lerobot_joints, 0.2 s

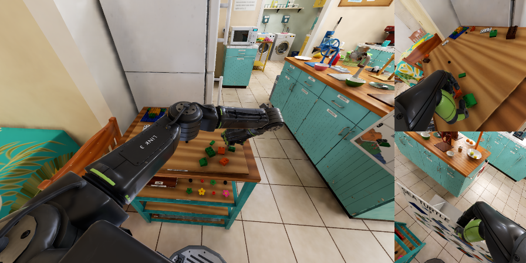R joints 134 52 -87 46 -104 113 -128, 479 -503 1288, 7 41 -91, 54 -78 -32, 0, tips 15 40 124, 19 54 125, 4 54 125, -12 51 121, -27 51 109. L joints 90 -3 -100 56 72 -111 152, 564 52 904, 14 1 -99, 7 -100 0, 15, tips 17 -26 107, 17 -68 107, 6 -43 74, -10 -40 66, -21 -39 60. Torso joints 382. Base. Head 24 41. Camera 101 30 1359, 69 30 -66, 40 -92 0
{"right_j1.pos": 133.8, "right_j2.pos": 51.6, "right_j3.pos": -86.7, "right_j4.pos": 45.9, "right_j5.pos": -103.6, "right_j6.pos": 112.5, "right_j7.pos": -128.0, "right_grip.pos": 0, "right_thumb_x.pos": 14.9, "right_thumb_y.pos": 40.4, "right_thumb_z.pos": 124.0, "right_index_x.pos": 19.0, "right_index_y.pos": 53.7, "right_index_z.pos": 125.3, "right_middle_x.pos": 4.5, "right_middle_y.pos": 53.6, "right_middle_z.pos": 125.1, "right_ring_x.pos": -12.4, "right_ring_y.pos": 50.7, "right_ring_z.pos": 121.4, "right_little_x.pos": -26.8, "right_little_y.pos": 50.7, "right_little_z.pos": 108.8, "left_j1.pos": 90.1, "left_j2.pos": -2.7, "left_j3.pos": -100.0, "left_j4.pos": 56.1, "left_j5.pos": 71.5, "left_j6.pos": -110.8, "left_j7.pos": 152.2, "left_grip.pos": 16, "left_thumb_x.pos": 17.3, "left_thumb_y.pos": -25.7, "left_thumb_z.pos": 106.7, "left_index_x.pos": 17.2, "left_index_y.pos": -68.0, "left_index_z.pos": 107.4, "left_middle_x.pos": 6.0, "left_middle_y.pos": -43.3, "left_middle_z.pos": 74.0, "left_ring_x.pos": -9.7, "left_ring_y.pos": -39.8, "left_ring_z.pos": 65.8, "left_little_x.pos": -21.1, "left_little_y.pos": -38.8, "left_little_z.pos": 59.6, "t1.pos": 382.3, "forward.pos": 0.0, "left.pos": 0.0, "turn_left.pos": 0.0, "pan.pos": 23.5, "tilt.pos": 41.3}

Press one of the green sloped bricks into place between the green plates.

{"right_j1.pos": 133.9, "right_j2.pos": 51.5, "right_j3.pos": -86.7, "right_j4.pos": 45.7, "right_j5.pos": -103.6, "right_j6.pos": 112.6, "right_j7.pos": -128.1, "right_grip.pos": 0, "right_thumb_x.pos": 16.1, "right_thumb_y.pos": 57.5, "right_thumb_z.pos": 116.9, "right_index_x.pos": 19.6, "right_index_y.pos": 39.0, "right_index_z.pos": 118.7, "right_middle_x.pos": 4.7, "right_middle_y.pos": 52.1, "right_middle_z.pos": 124.4, "right_ring_x.pos": -12.0, "right_ring_y.pos": 48.5, "right_ring_z.pos": 120.5, "right_little_x.pos": -26.8, "right_little_y.pos": 50.6, "right_little_z.pos": 108.7, "left_j1.pos": 90.1, "left_j2.pos": -2.7, "left_j3.pos": -100.0, "left_j4.pos": 56.1, "left_j5.pos": 71.5, "left_j6.pos": -110.8, "left_j7.pos": 152.2, "left_grip.pos": 16, "left_thumb_x.pos": 17.3, "left_thumb_y.pos": -25.8, "left_thumb_z.pos": 107.1, "left_index_x.pos": 17.1, "left_index_y.pos": -67.7, "left_index_z.pos": 107.4, "left_middle_x.pos": 5.7, "left_middle_y.pos": -43.6, "left_middle_z.pos": 73.8, "left_ring_x.pos": -9.8, "left_ring_y.pos": -40.3, "left_ring_z.pos": 65.5, "left_little_x.pos": -21.7, "left_little_y.pos": -39.5, "left_little_z.pos": 58.8, "t1.pos": 382.4, "forward.pos": 0.0, "left.pos": 0.0, "turn_left.pos": 0.0, "pan.pos": 23.5, "tilt.pos": 41.3}
